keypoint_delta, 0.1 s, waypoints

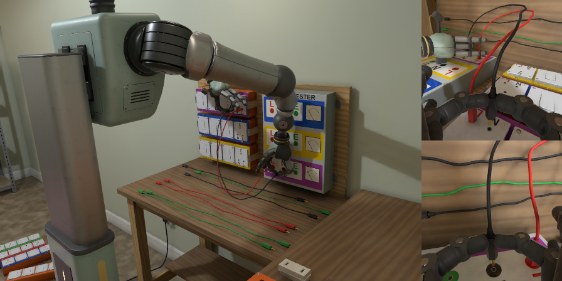R 234 543 1323, -8 98 18, -73 -18 66, 5, tips 0 -13 129, 23 79 144, 0 10 130, -23 79 144. L 62 308 1488, 40 87 -30, -60 49 64, 5, tips 0 12 129, 23 -78 145, 0 -10 131, -23 -78 145. Base. Camera 626, -2 28 96, 100 6 0

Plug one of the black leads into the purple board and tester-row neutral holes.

R502500503498498504506500498t500521484i500500500m500468470r500500500 L503500503504497498499502504t500478483i500500500m500532470r500500500 B500500500
